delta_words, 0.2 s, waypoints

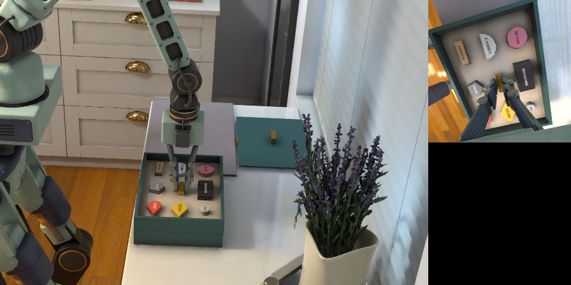R -28 933 1391, 0 100 1, 100 0 1, 13. Base. Camera 1015, 3 51 86, 100 -5 0

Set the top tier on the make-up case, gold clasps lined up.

R up 2 tipaway 0 close 6 B500500500
